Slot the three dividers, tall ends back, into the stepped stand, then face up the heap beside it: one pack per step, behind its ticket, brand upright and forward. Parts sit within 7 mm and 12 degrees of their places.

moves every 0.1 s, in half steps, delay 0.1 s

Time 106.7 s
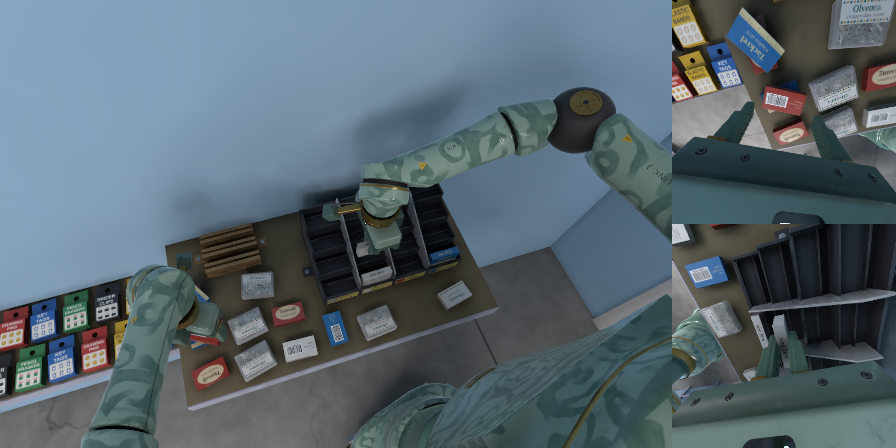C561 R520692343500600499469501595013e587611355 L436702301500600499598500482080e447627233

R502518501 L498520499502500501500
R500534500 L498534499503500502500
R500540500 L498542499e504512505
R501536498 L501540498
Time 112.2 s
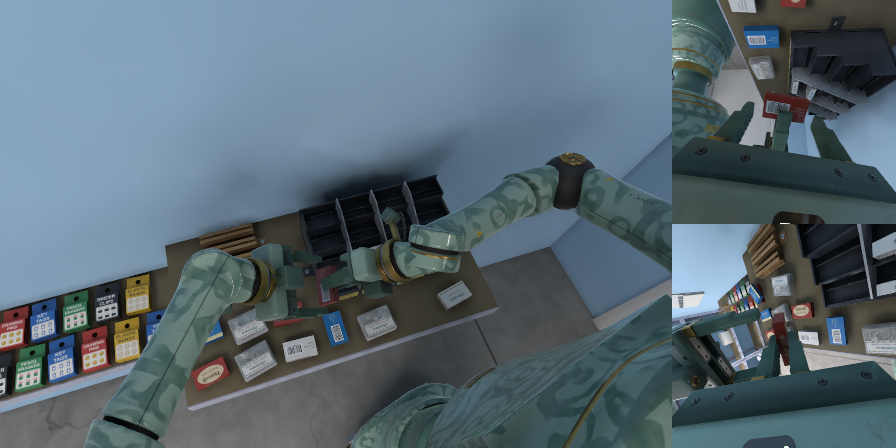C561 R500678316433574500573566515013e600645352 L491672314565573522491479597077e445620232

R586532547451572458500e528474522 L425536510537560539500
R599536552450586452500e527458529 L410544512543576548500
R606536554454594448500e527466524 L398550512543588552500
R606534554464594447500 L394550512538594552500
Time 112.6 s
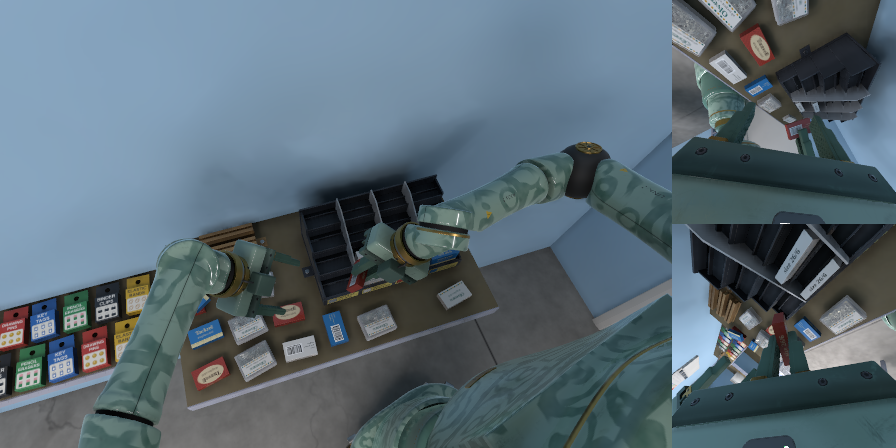C561 R518685327460591502580536452013e606639357 L474680316550585516545459579077e447623237

R603534550472590450500 L393550513532600551500
R593534544482580453500 L393550513526602549500
R567534532491558466500 L393550513521604546500
R539532520495534478500 L393548513513604543500
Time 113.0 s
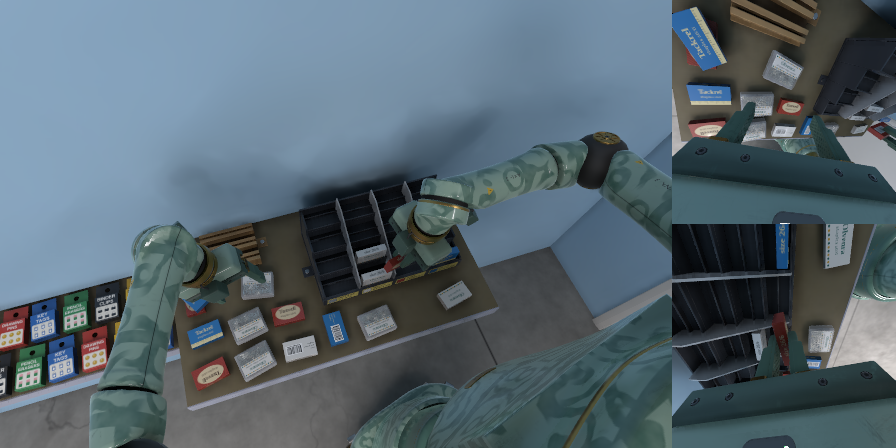C561 R538692337494600499542502409013e611638358 L451691319527596507595472516077e450628246

R518526509497516489500 L401544512506598539500e522514551
R508516503500506496500 L414538510502586532500e523510547
R503506499 L435528507499566525500
L457518504498544518500
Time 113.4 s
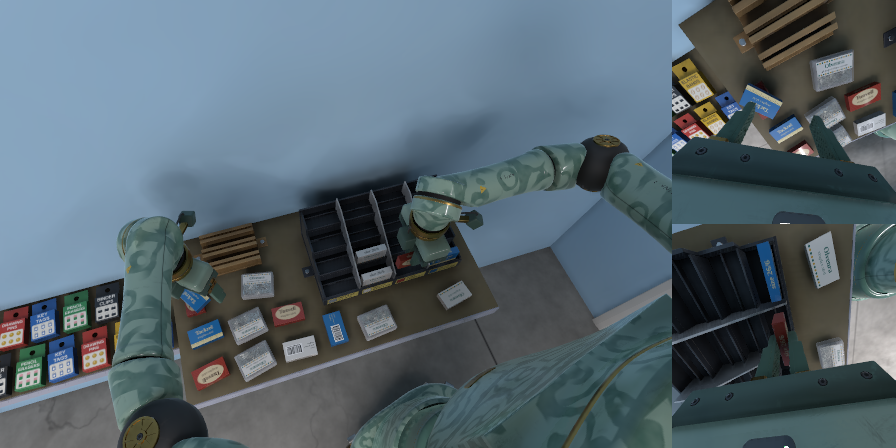C561 R542697338501600498532498405013e612640358 L431700321506600499587495451077e455631256

L476508504500524512500
hold
L497500501
L500500500500500500500
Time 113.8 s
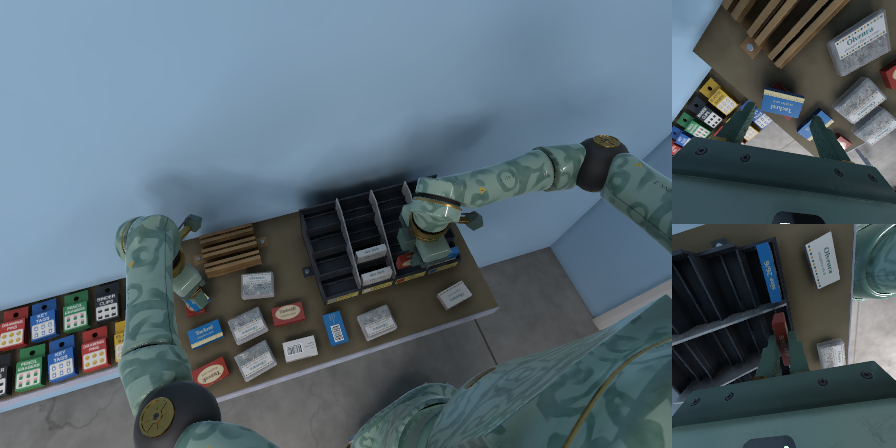C561 R542697338501600498532498405013e611640358 L427701322500600498579499438077e456631258

hold
hold
R501508498 L500508500503500502500
R501520498502502501500 L499518502506500501500
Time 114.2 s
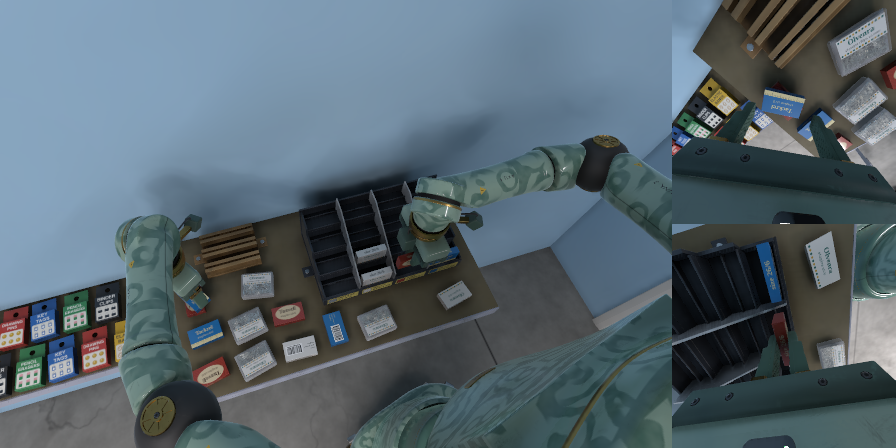C561 R542697338501600498532498405013e611640358 L427702322500600499579499438077e456631258

R499534497 L500534500
R499542497 L500544500
R501538498 L502538501502500501500
R500526500 L502526501
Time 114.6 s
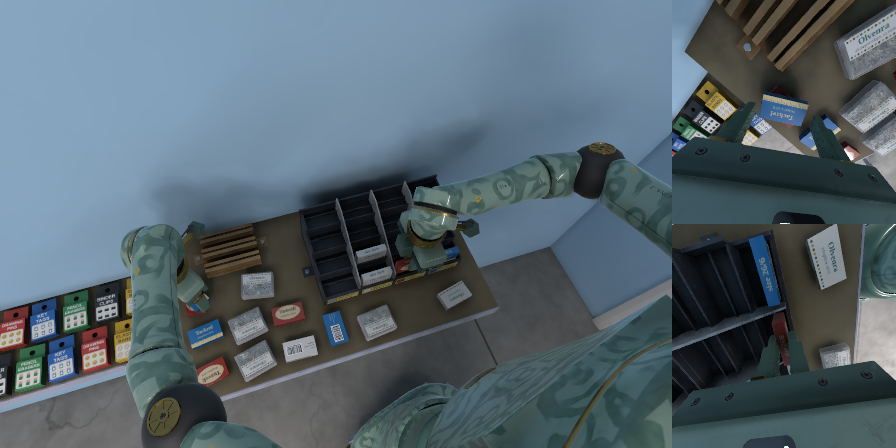C561 R542705338500600499531499405013e612645356 L427709322499600501578501438077e458635259

R501512498 L501512498
hold
L500500500
hold
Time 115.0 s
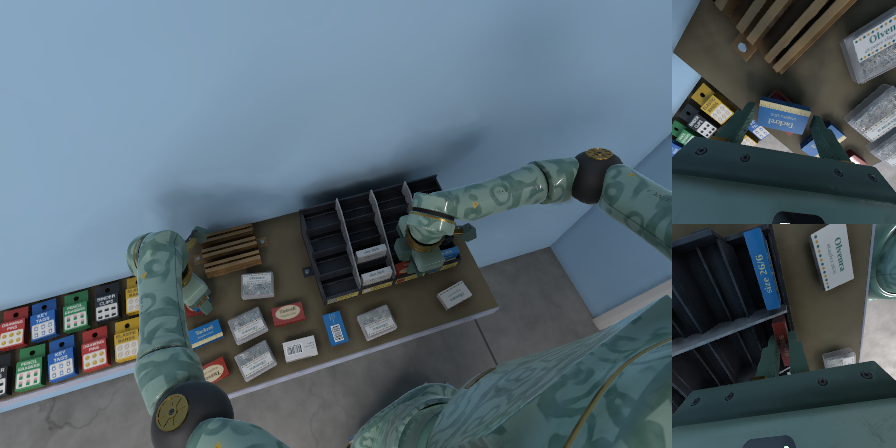C561 R542707338500600499531499405013e612645355 L427712322499600501578502438077e458636259

hold
R501502498500500500510 L500498500500500500484
hold
hold
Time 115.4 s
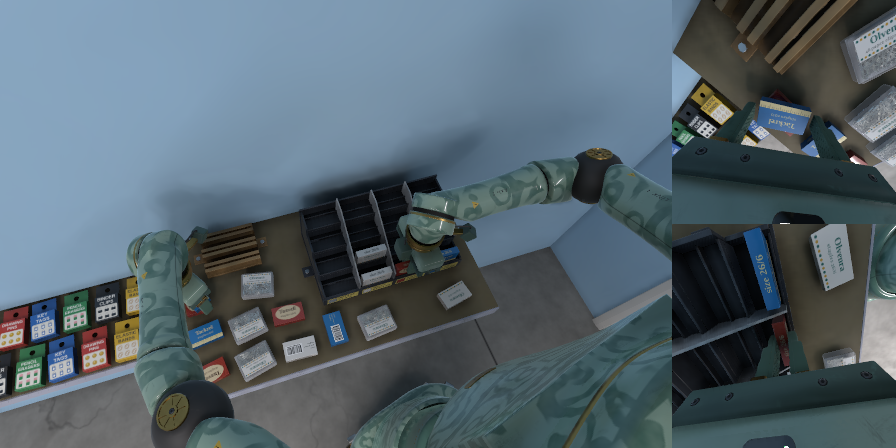C561 R542707338500600499531499405023e612645355 L427712322499600501578502438063e458636259

hold
L501498498
R501488498 L501488498500500500497
R501476498 L503478499
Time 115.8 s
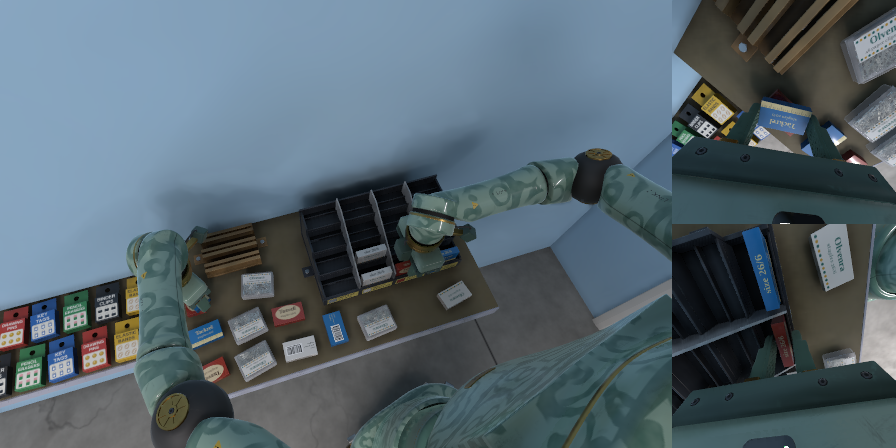C561 R542706338500600499531499405023e612645355 L427711322499600501578502438063e458636259

R498462499501498503500 L507464500501494498500
R493454496500492504509 L515456498501484494500
R476452485502476513500 L536458494501466487500
R456454475506456525500 L559466492502446478500
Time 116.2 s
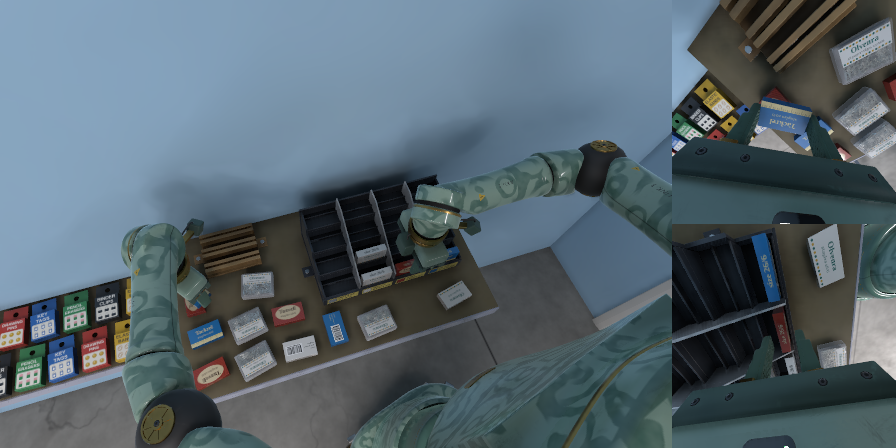C561 R539698337495600499539501408032e611641357 L431703322503600502586499449063e455633255

R435452460513432539500 L582466490500424469500e478482460
R418444449522416549500 L599462488495406462500
R411438447529408551500 L611456489489398458500
R409434446538406552500 L616454487482394453500
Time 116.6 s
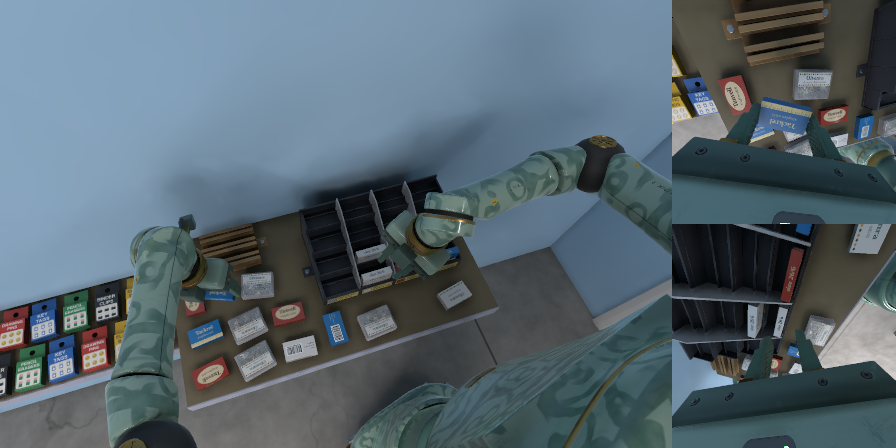C561 R523686327463593501578531445032e609639357 L450695320523597509597476510063e450629245

R412436445546412552500 L614454486475396449500
R416438446551418551500 L616454487470398446500
R435450457545436542500e478488498 L616452487461402445500
R455464470533456530500e484488499 L612452487457408445500
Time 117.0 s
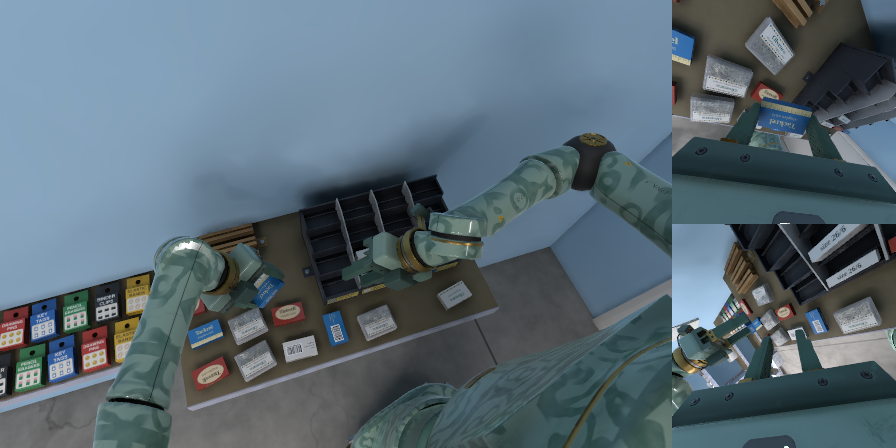C561 R506674317434575499575566508032e603637357 L474686318547587517550458576063e447626238

R476480485518478516500 L604456487456418446500
R492492495507492507500 L592462489457430452500
L568470493467450463500
R501500498 L545480495476468474500
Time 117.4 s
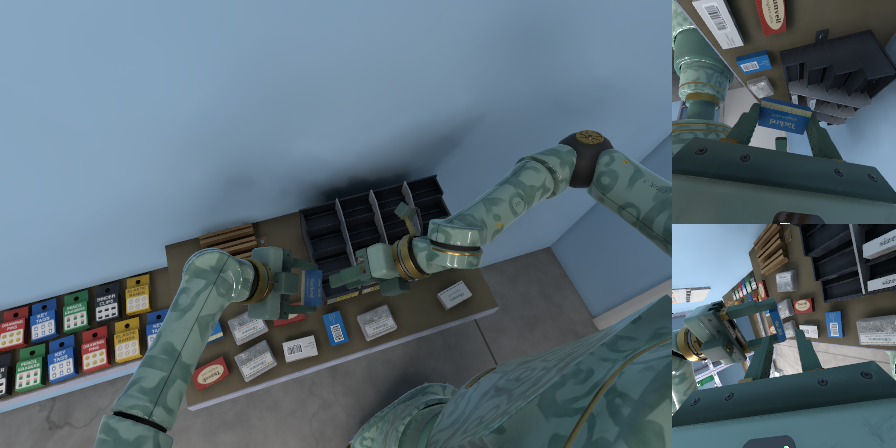C561 R503672315428570498568570522032e602636357 L493678316564574522493477597063e446624234

L524490499488484485500
L510496499494494494500
hold
hold
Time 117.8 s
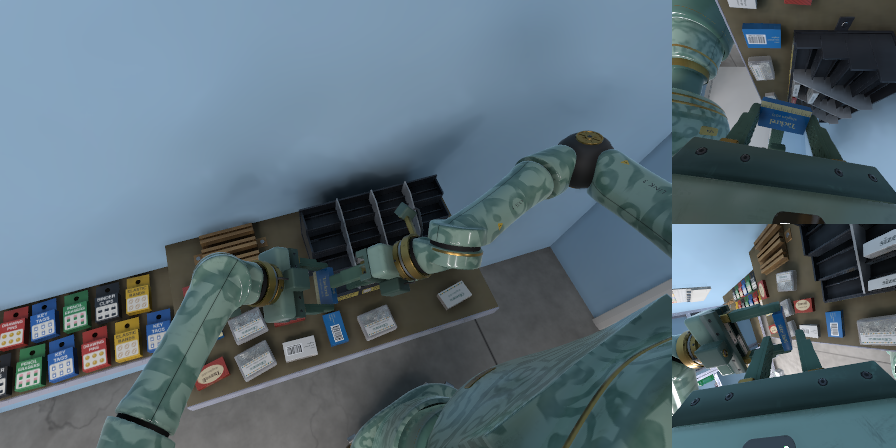C561 R503672315428570498568570522032e602636357 L496677315567571522484484597063e446624234

hold
R488508500502500497500
R477518502505500496500 L500498500
R473524502 Le499492502
R477524500
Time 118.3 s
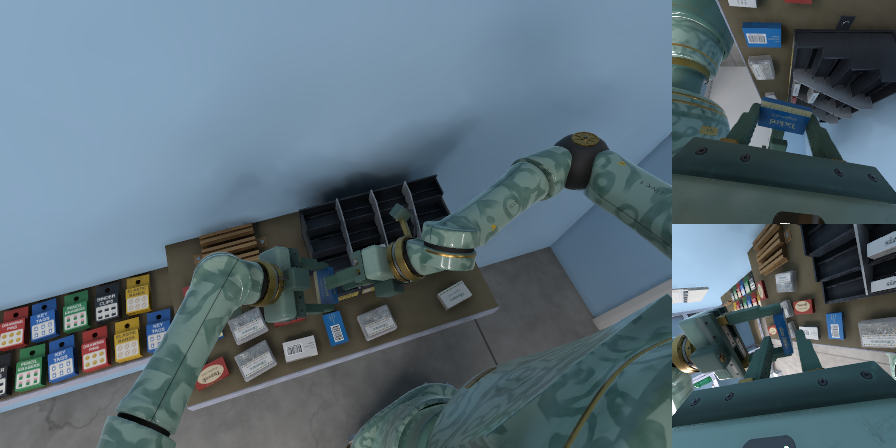C561 R500674315430571499569569523032e599637355 L496677315567571522484484597063e446624234

R486516500
R496504500500500500479
hold
hold
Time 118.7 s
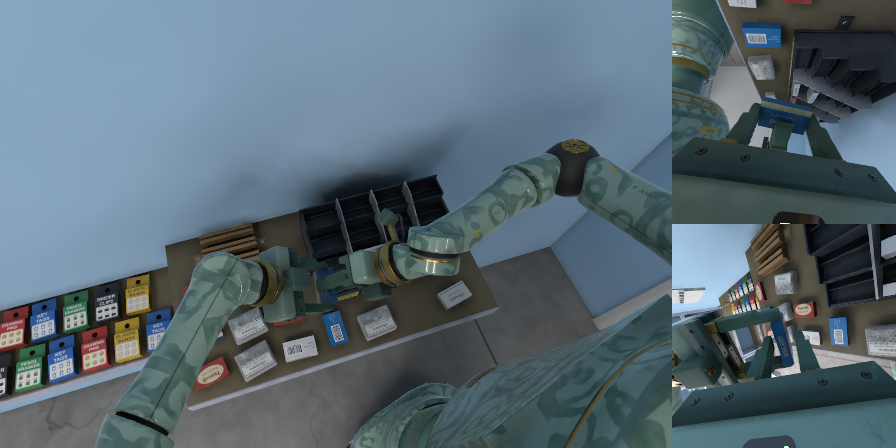C561 R497677315430571499569568523013e597638354 L496677315567571522484484597063e446623234

hold
L500500500502498501517
R503498499500500500497
R501498498500500500497 L501498498500500500500
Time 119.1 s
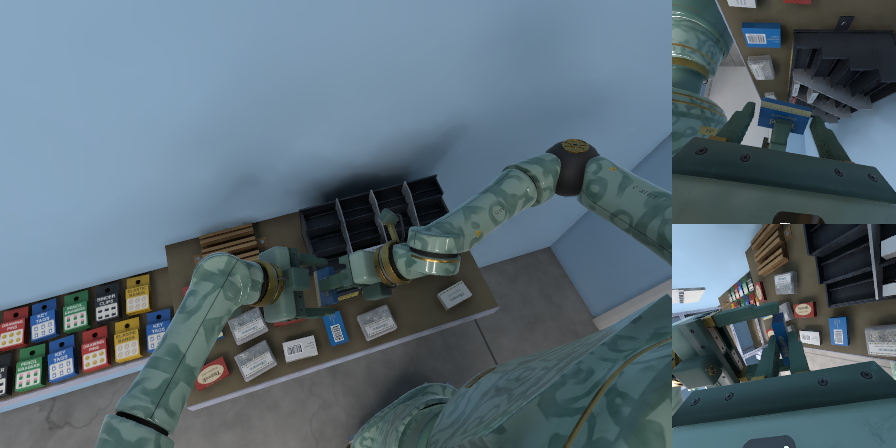C561 R497677315430571499569568523013e597638354 L496677316567571523484483597080e446623234

R500498500500500500497 L501498498
L500498500
L495492497
L487486494
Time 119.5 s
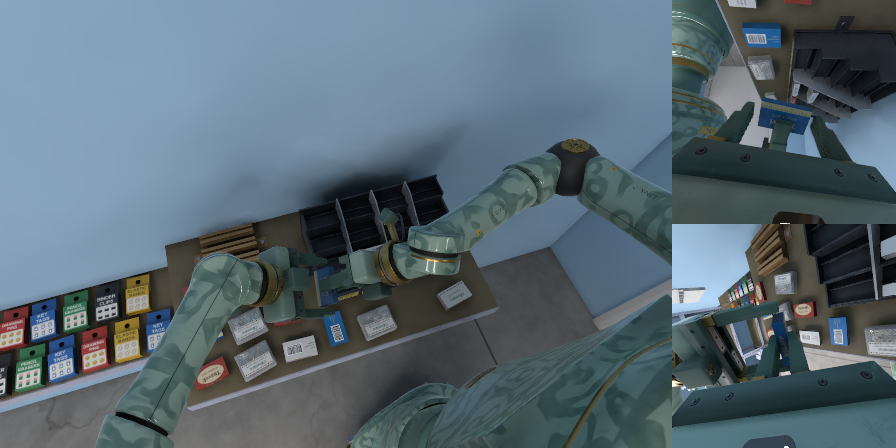C561 R497677315430571499569568523013e597638354 L496676315567571523484484597080e446623234

R506500501504498498500 L479478492
R515502509509492494500 L479478492502502501500
R537506523520480487500 L494492494505508510500
R562512541533464478500 L517514496509518520500
